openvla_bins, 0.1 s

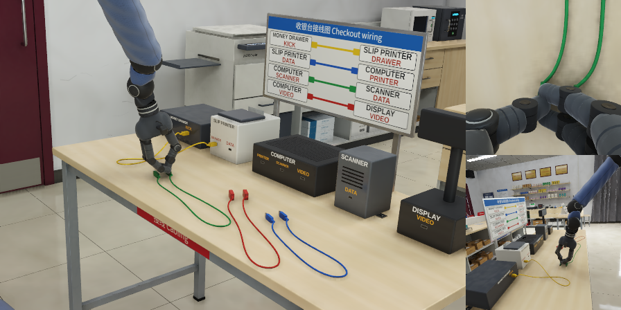R -202 32 1800, 23 87 44, -85 40 -34, 0, tips 0 -4 174, 15 4 177, -15 4 177. Base. Camera 1426, 4 -95 -31

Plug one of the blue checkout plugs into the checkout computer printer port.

129 128 128 128 128 128 0 128 128 128 128 128 128 128 128 128 128 128 128
